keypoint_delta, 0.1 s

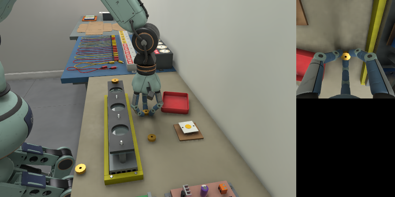R -2 400 566, 1 100 0, -93 1 36, 18, tips 0 -17 146, 15 9 146, -16 9 146. Base. Camera 414, 1 52 85, 100 -1 0

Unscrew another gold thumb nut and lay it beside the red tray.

R500501500486499505514499494t500503499i496498498m505497498 B500500500
